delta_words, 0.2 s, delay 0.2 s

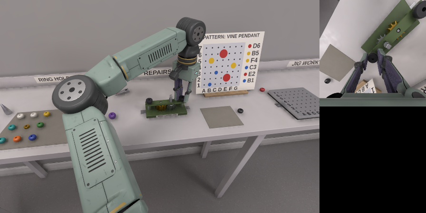R 92 376 496, 0 100 0, -76 0 65, 25. Camera 445, 0 66 76, 100 0 0

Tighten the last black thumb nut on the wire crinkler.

R left 1 up 2 away 1 tipaway 0 open 13
